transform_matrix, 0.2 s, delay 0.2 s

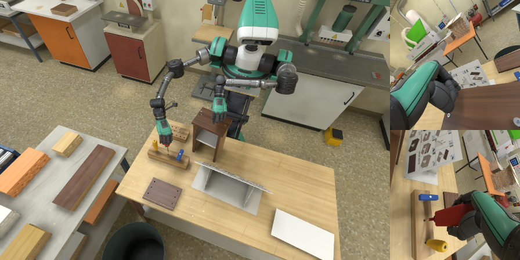R 640 -321 256, 12 -14 -98, 63 78 -4, 37, tips 13 21 124, 23 78 126, 4 69 125, -12 62 121, -27 66 109. L 520 -74 376, 29 7 -95, -92 -24 -30, 0, tips 21 -44 80, 18 -45 123, 6 -44 75, -10 -40 66, -22 -39 60. Base. Camera 1208 29 1209, -58 -18 -80, -33 94 3
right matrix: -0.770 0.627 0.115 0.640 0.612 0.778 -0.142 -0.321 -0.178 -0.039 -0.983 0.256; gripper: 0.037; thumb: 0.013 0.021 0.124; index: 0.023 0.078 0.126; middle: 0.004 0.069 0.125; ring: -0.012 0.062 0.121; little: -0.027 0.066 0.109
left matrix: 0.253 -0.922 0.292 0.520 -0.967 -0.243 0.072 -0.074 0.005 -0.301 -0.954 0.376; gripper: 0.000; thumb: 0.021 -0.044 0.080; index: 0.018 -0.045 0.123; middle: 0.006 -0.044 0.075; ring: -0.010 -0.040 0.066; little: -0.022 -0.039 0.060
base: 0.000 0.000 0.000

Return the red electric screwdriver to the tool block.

right matrix: -0.778 0.625 0.061 0.641 0.615 0.778 -0.131 -0.320 -0.130 -0.064 -0.989 0.257; gripper: 0.023; thumb: 0.014 0.037 0.121; index: 0.021 0.061 0.123; middle: 0.004 0.067 0.124; ring: -0.012 0.061 0.121
left matrix: 0.253 -0.922 0.292 0.520 -0.967 -0.243 0.071 -0.074 0.005 -0.301 -0.954 0.376; thumb: 0.022 -0.045 0.080; index: 0.017 -0.047 0.124; ring: -0.010 -0.041 0.066
